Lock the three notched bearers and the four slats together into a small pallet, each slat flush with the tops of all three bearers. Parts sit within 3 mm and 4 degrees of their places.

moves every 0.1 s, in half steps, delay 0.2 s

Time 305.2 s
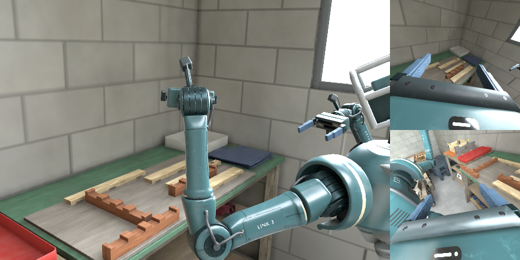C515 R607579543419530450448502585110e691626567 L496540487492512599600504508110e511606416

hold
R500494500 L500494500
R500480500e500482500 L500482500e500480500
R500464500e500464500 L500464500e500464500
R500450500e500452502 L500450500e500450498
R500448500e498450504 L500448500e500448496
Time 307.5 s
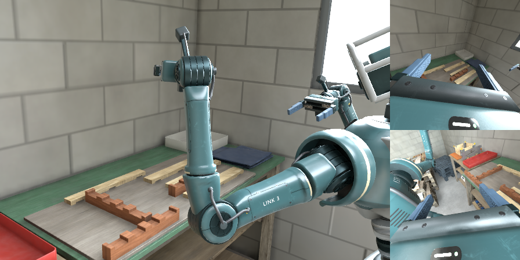C515 R594562543424530442440502580110e678609574 L489524476482512597598504518110e512589408

B525508569
B527509574
B529510578
B530510582
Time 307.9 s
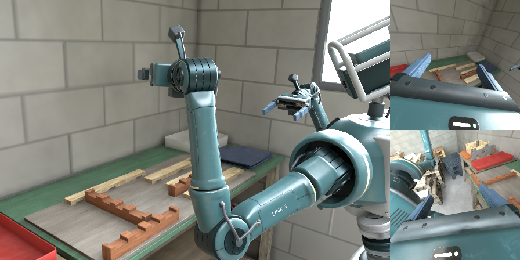C515 R572562540437530429426502567110e650609586 L481524455464513592593504536110e515589393

B531511584
B531511586
B531511586
B531511586
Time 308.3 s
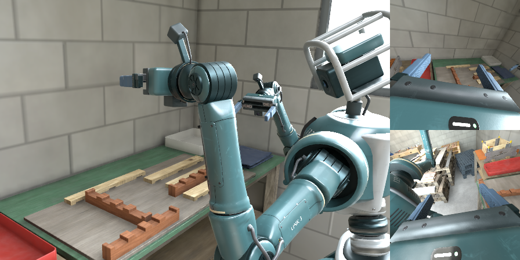C515 R544562530455530416412502548110e611609593 L476524426443512581582504557110e524589375

B530510583
B529510580
B528509576
B526509571
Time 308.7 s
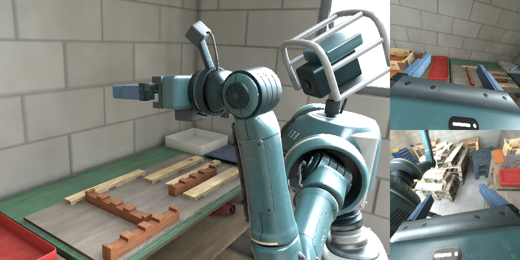C515 R519562514477530407403502525110e568609591 L478524396425513565566504575110e537589358

B524508566
B522507559
B519506552
B516505544
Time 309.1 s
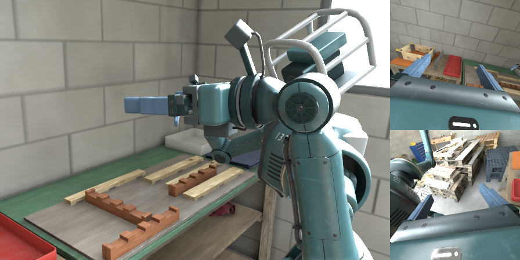C515 R502562495496530405400502505110e533609580 L486524372414512549549504587110e552589346

B513504535
B510503526
B506502517
hold
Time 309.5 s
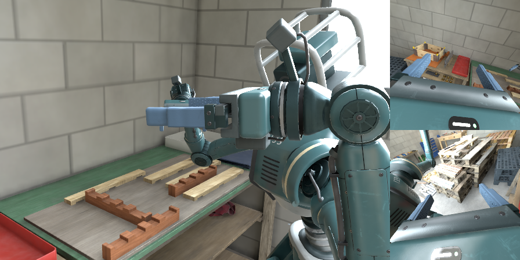C515 R493562483508530405400502493110e513609570 L492524359408512538539504592110e562589340

hold
hold
hold
hold
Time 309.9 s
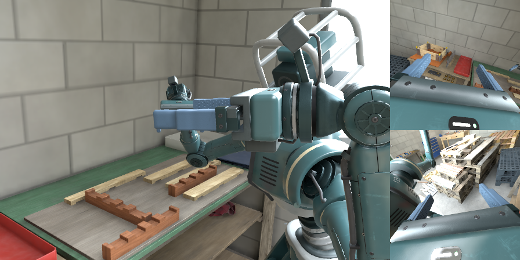C515 R492562481509530405400502491110e508609567 L494524357408512536537504593110e565589339

hold
hold
R501512518502504500460
R504524540506506500460
R506540564510510501460
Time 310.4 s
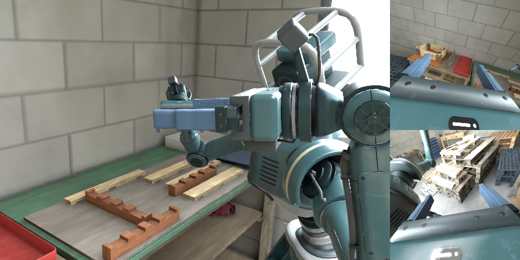C515 R492562481509530405400502491110e508609567 L494524357408513536537504593110e564589339

R506550580514514501460
R507558593516516501460
R509560597516516501500e593520553
R508562601516516499500e596524541
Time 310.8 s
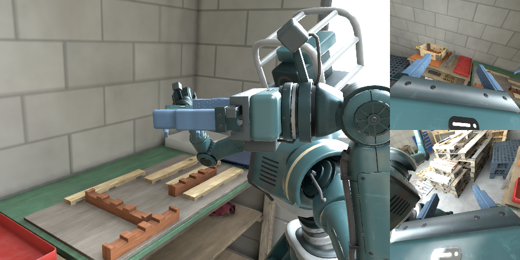C515 R493571495501537407400502500077e519612577 L494524357408513536537504593110e564589339

R508564601516516499500e593524529
R508564603516516499500e587526517
R508564603516516497500e578528504
R508564603516518497500e580518506
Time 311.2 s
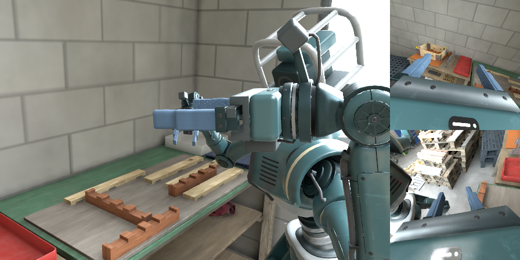C515 R495584516490547412401501511051e538616587 L494524357408512536537504593110e564589339

R508564603516518497500e593498519
R508562603516518495500e599480525
R508562603516516495500e589478519
R510564603516516495500e581476512
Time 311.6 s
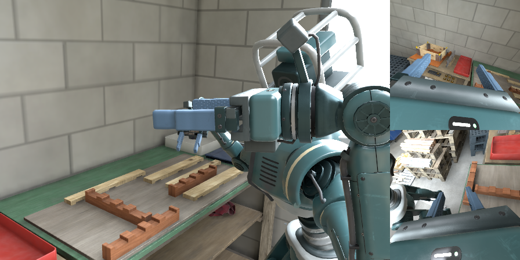C515 R497597537481556420403501524051e556620589 L494524357408512536537504593110e565589339

R510564603516518495500e576474510
R510562603516518495500e562476505
R508562603516518495500e552476505
R508562603516518493500e542480502
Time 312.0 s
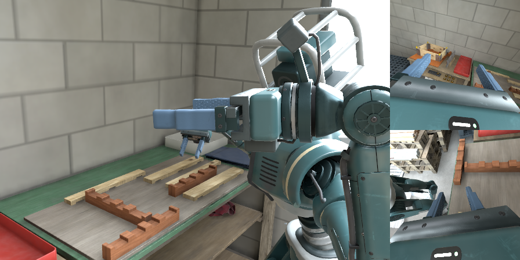C515 R499609558474566429406501535051e574615592 L494524357408512536537504593110e564589339

R510562603516518493500
R512560603514516493500
R512560601514516493500
R511558597515516491500
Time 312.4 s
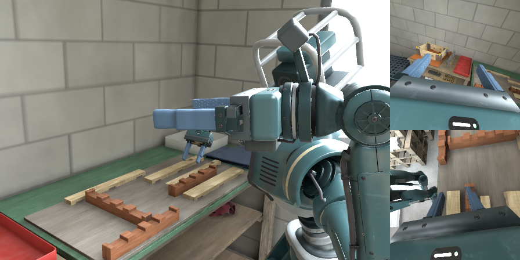C515 R500622580469574440412500547051e583612592 L494524357408512536537504593110e565589339

R509552587512516493500
R506540566508512494500
R505528546506508496500
R503514524
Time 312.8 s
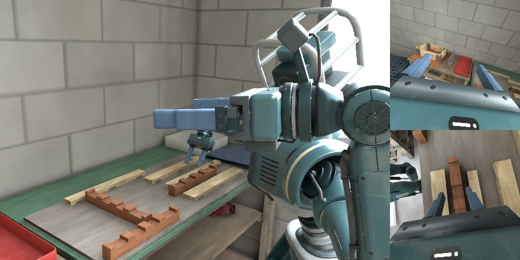C515 R502632597467580450416500555051e585611592 L494524357408512536537504593110e564589339

R502506508502502498500
hold
hold
R504512494
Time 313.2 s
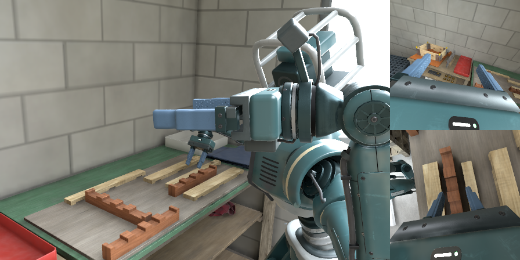C515 R503636603467582453419500558051e584610593 L494524357408512536537504593110e564589339

R508526492
R511540491502502500500
R506542492
R504542496
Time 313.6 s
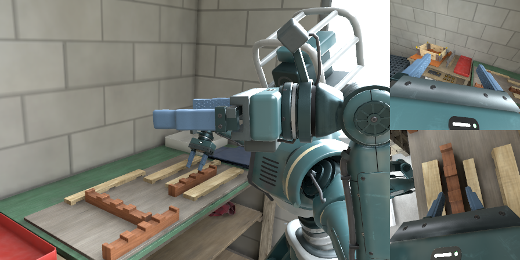C515 R504639602467582453419500558051e586611592 L494524357408513536537504593110e564589339

R500538500
R500534500
R500528500
R500518500
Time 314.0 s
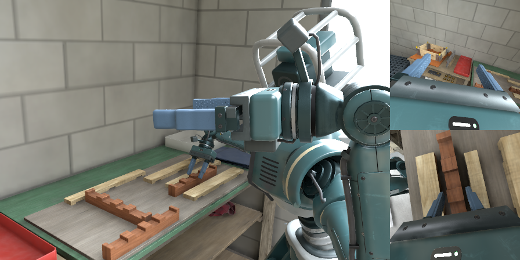C515 R505648601466582454419500559051e588614589 L494524357408513536537504593110e564589339

hold
hold
R500498500500500498471
hold
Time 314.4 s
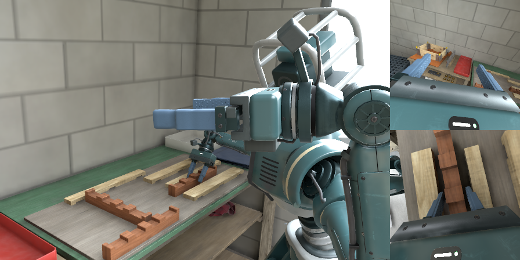C515 R505651601466582454419500559051e588615589 L494524357408513536537504593110e565589339

R500500500
hold
hold
hold
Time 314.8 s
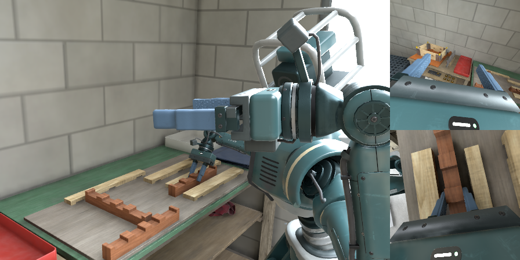C515 R505651601467583454419500559036e587614589 L494524357408513536537504593110e564589339

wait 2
R500482500
R500458500
R496428496500502502500
R489416487500506502500
R466432464500516500500
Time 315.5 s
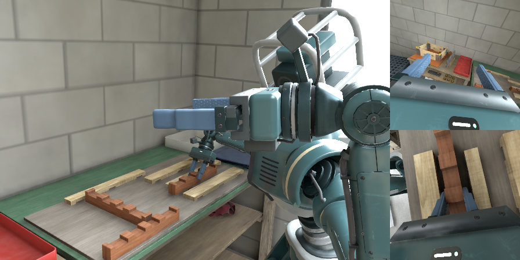C515 R505649602467583454419500559036e588613590 L494524357408513536537504593110e564589339

R441458441500526500500
R426482424498532500500
R422492420498534502500
R422498420500536502500
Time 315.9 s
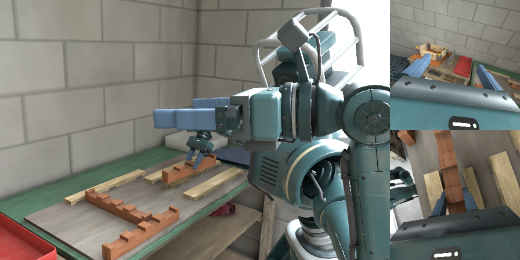C515 R498634595462583459426500567036e586612591 L494524357408513536537504593110e565589339

R422498422500536502500
R422496420500536502500
R422496422498536502500
R422496420498536500500e421474524
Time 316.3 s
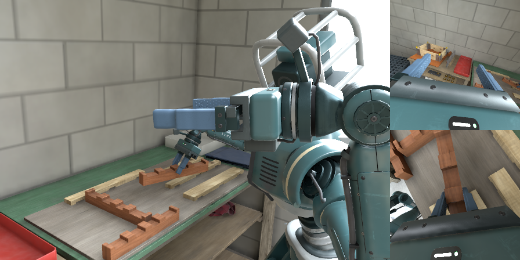C515 R485634580454583468443500582036e580612593 L494524357408513536537504593110e565589339

R422498420498534500500e405470521
R428498428500532502500e401476511
R436498434500530502500e404508489
R436496434500530502500e398548456
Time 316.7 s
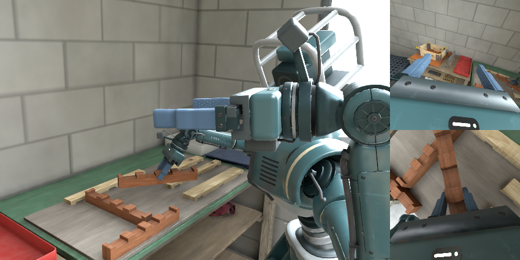C515 R467633561447583482469501595036e564607598 L494524357408513536537504593110e564589339

R430498428500534500500e388568430
R426498422500536500500e383562413
R426496418500534502500e387548404
R426496418500534502500e393522408
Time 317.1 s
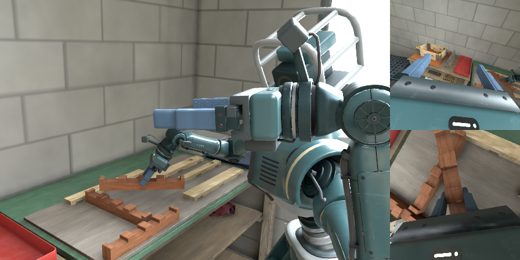C515 R454634547444583495491500600036e542614590 L494524357408513536537504593110e564589339

R426496418500534500500e396490420
R428496420500534500500e400464430
R428496420498536502500e404452429
R428496420498536502500e410446421
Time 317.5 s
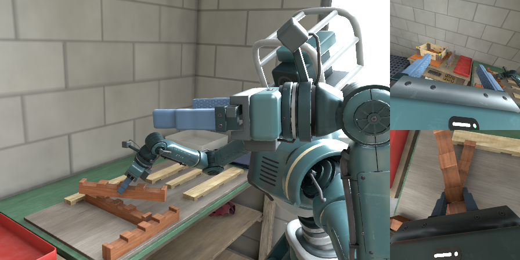C515 R438633531445583510517499599036e519619571 L494524357408513536537504593110e564589339

R430498420500534500500e417438411
R432504422500534500500e427434406
R434512424498532500500e437432398
R447530441498526500500e459446414
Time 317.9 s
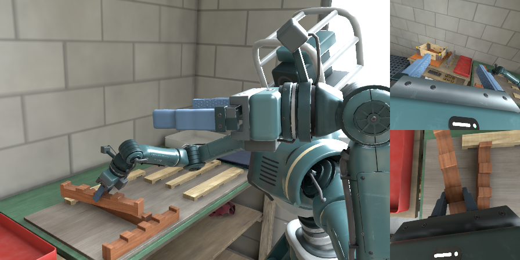C515 R423633514449583524542499591036e500608554 L494524357408513536537504593110e564589339

R468554464498516500500e479470443
R487566485e493492476
R496560496498502500500e498498492
R500538500e500498500
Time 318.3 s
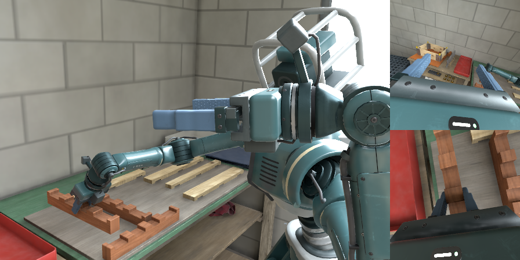C515 R413639502454582534558499581036e491597536 L494524357408513536537504593110e564589339

R502518500
hold
hold
hold
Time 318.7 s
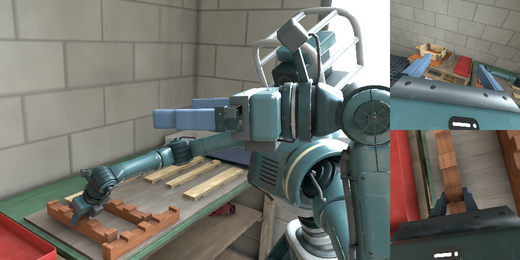C515 R412647501454582533559500581036e491596535 L494524357408513536537504593110e564589339

R498506504
R496510506
R496514506
R496512504
R498514504
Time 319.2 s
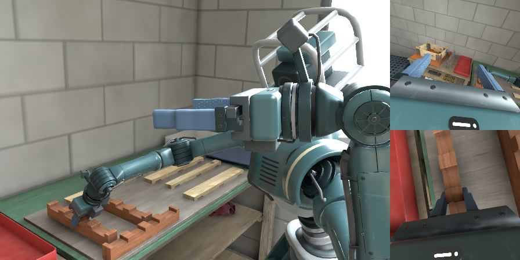C515 R412649502455583533559500581036e491597535 L494524357408513536537504593110e564589339

R498514504
hold
hold
R500504502
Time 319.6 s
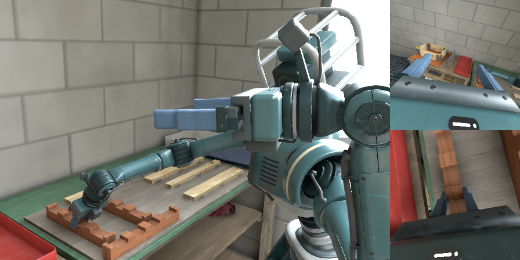C515 R411651502454582533559500581036e491598534 L494524357408512536537504593110e564589339

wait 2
R504502498
R508502496
R508502496502500500500
R504504498
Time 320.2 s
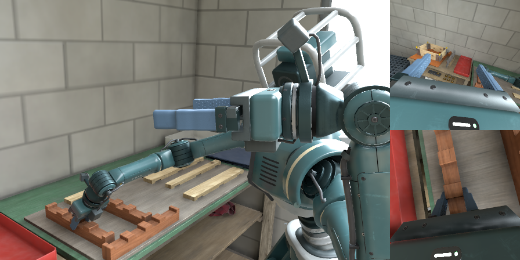C515 R411651502454582533559500581036e491598534 L494524357408512536537504593110e564589339

hold
hold
hold
R504502496500498498500
R508502492
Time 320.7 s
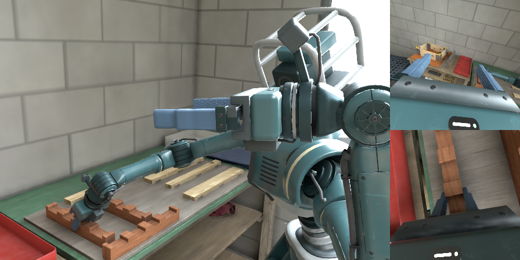C515 R412652502454582534559500581036e491598534 L494524357408512536537504593110e564589339

hold
R504506496
hold
hold
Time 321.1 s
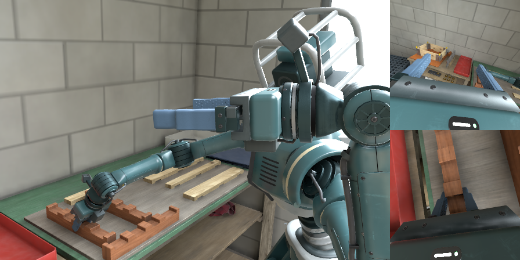C515 R413652501454582534558499581036e491598535 L494524357408512536537504593110e564589339

R500500500500500500500
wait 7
R500500500500500500518
hold
hold
hold
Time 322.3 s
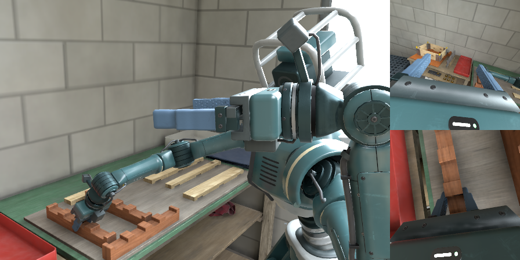C515 R413652501454582533558500581039e492598535 L494524357408513536537504593110e564589339

hold
hold
R500484500
R502466500498498498500
R504442498498494498500
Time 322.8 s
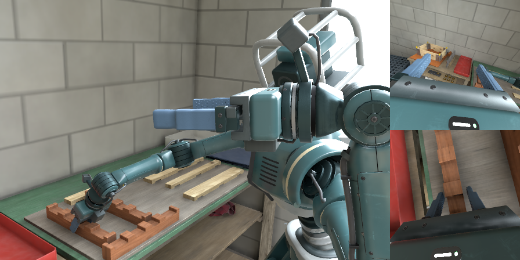C515 R413652501454582534558499581054e492598535 L494524357408513536537504593110e564589339

R510432499500490500500
R520450497500478500500
R532480494500468498500
R536498494498464498500
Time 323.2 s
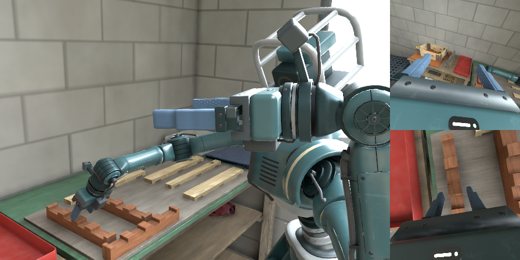C515 R415640500452583530553500584054e491594539 L494524357408512536537504593110e564589339

R538500492498462498500
R538500492498462498500
R539502490500462498500
R539502490500462498500
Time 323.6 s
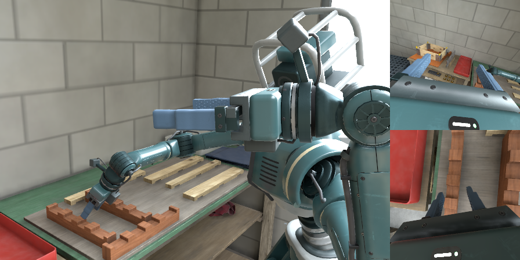C515 R423639499448584516529500596054e493595551 L494524357408512536537504593110e564589339

R541500490500462498500
R540500492500464498500
R540500492500464498500
R538500492500462498500
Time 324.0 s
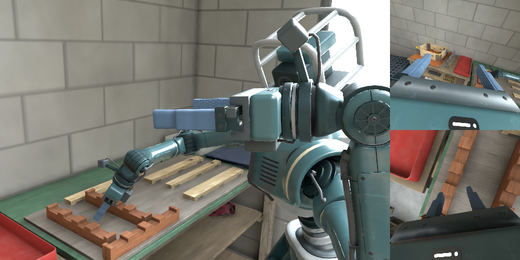C515 R430639497446584503506500600054e497595560 L494524357408512536537504593110e564589339

R540500492500462496500
R540500492500462496500
R541500490500462498500
R541500490500462498500
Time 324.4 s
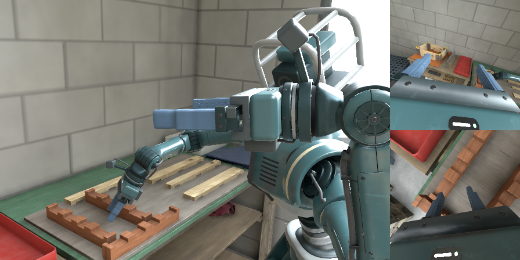C515 R439639496449585487476500597054e501595568 L494524357408512536537504593110e564589339

R542502492500462498500
R542502492500462498500
R542502492500462498500
R542500492500462498500
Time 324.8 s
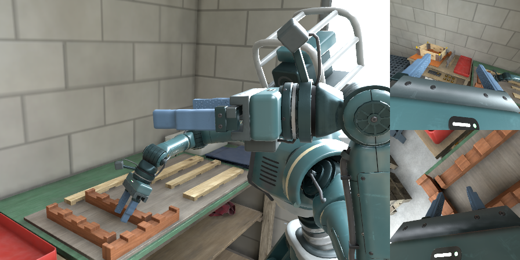C515 R448639494455586474450500587054e505594574 L494524357408512536537504593110e564589339

R542500494502464498500
R540502494502466498500
R534504496500470498500
R528510496500476498500
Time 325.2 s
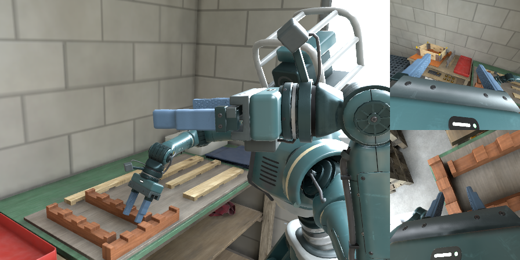C515 R457639492465586464429500571054e509593579 L494524357408512536537504593110e564589339

R518514497500484500500e504496504
R510510499500492500500
hold
hold
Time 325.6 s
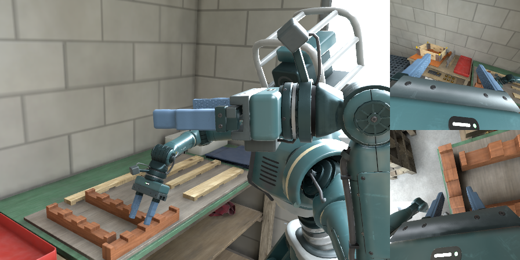C515 R462641492471587459419501559054e511592581 L494524357408513536537504593110e564589339

hold
R502516498502500500500
R504530496
R502538496
R500536498
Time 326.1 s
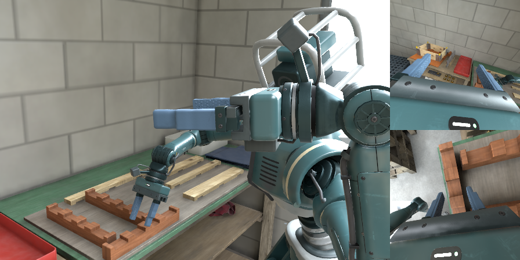C515 R463643492471587460419501559054e511592581 L494524357408513536537504593110e564589339

R500536500
R500530500
R500518500
hold
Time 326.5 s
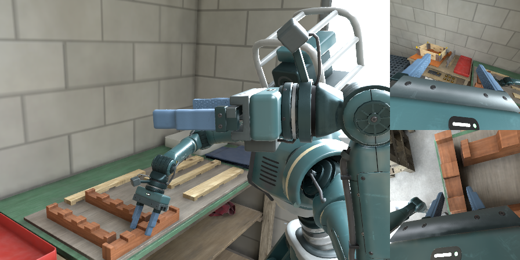C515 R463650491471587460419500559054e511595580 L494524357408513536537504593110e564589339

hold
R500500502500500498468
hold
hold
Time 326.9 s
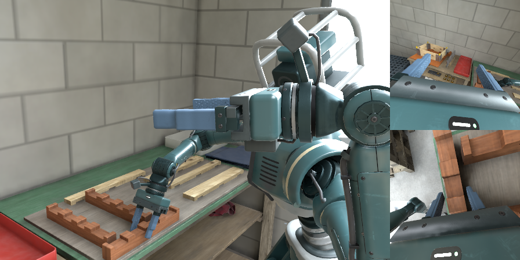C515 R463652491471587460419501559054e512596580 L494524357408513536537504593110e564589339

hold
R500502500
hold
hold
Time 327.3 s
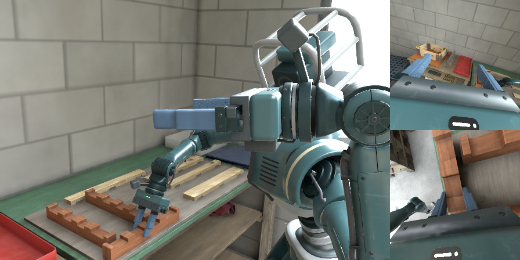C515 R463652491472587460419501559036e512596580 L494524357408512536537504593110e564589339

hold
R500482500
R500458500500502500500
R498428502
R499414510500506500500
R496430530500518502500
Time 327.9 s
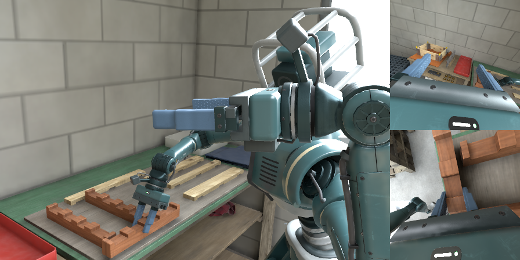C515 R463647491472587460419501559036e511595580 L494524357408513536537504593110e564589339

R493458552500530500500
R492484564500536500500
R490494566500538500500e530484530
R492500566500540500500e531486528
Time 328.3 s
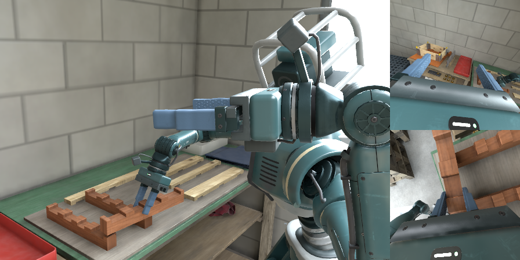C515 R462634499466587465429501571036e513590584 L494524357408512536537504593110e564589339

R490500566500538500500e531490526
R492500568502538500500e529488524
R492500568502538500500e527492520
R492498566500538500500e527490520
